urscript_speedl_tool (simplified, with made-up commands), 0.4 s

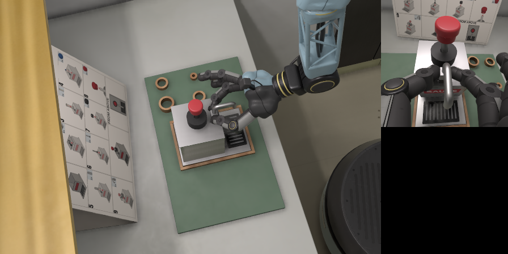R -12 1141 560, -84 54 -9, -14 -5 99, 10, tips 0 -18 174, 30 94 176, 0 16 176, -30 94 176. Camera 1307, -6 91 41, 100 7 0

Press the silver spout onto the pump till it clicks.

speedl(in_tool([0.032, 0.002, -0.022, 0.00, 0.00, 0.00]), a=5)
rq_move(255)
set_thumb([0.000, 0.000, 0.000])
set_index([0.000, 0.000, 0.000])
set_middle([0.000, 0.000, 0.000])
set_ring([0.000, 0.000, 0.000])
